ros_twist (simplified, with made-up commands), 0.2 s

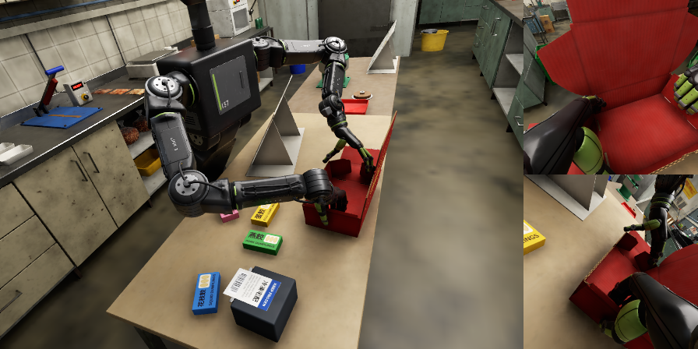R 470 -83 822, 8 2 -100, -24 97 0, 20, tips 15 26 124, 21 62 126, 4 60 125, -13 59 121, -28 58 109. L 432 133 856, -2 -51 -86, -99 -13 9, 96, tips 15 27 114, 21 -121 115, 4 -121 116, -10 -121 112, -29 -119 90. Base. Camera 782 -686 1455, -55 62 -56, 80 59 -14

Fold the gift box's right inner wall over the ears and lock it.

right_twist: {linear: {x: 0.000, y: 0.000, z: 0.000}, angular: {x: 0.00, y: 0.00, z: 0.00}}
right_gripper: {position: 0.005}
right_thumb: {thumb_x: 0.000, thumb_y: 0.000, thumb_z: 0.000}
right_index: {index_x: 0.000, index_y: 0.000, index_z: 0.000}
right_middle: {middle_x: 0.000, middle_y: 0.000, middle_z: 0.000}
right_ring: {ring_x: 0.000, ring_y: 0.000, ring_z: 0.000}
right_little: {little_x: 0.000, little_y: 0.000, little_z: 0.000}
left_twist: {linear: {x: -0.013, y: -0.026, z: -0.018}, angular: {x: 0.02, y: -0.06, z: 0.00}}
left_gripper: {position: 0.096}
left_thumb: {thumb_x: 0.000, thumb_y: 0.000, thumb_z: 0.000}
left_index: {index_x: 0.000, index_y: 0.000, index_z: 0.000}
left_middle: {middle_x: 0.000, middle_y: 0.000, middle_z: 0.000}
left_ring: {ring_x: 0.000, ring_y: 0.000, ring_z: 0.000}
left_little: {little_x: 0.002, little_y: -0.002, little_z: -0.005}
cmd_vel: {linear: {x: 0.000, y: 0.000}, angular: {z: 0.00}}
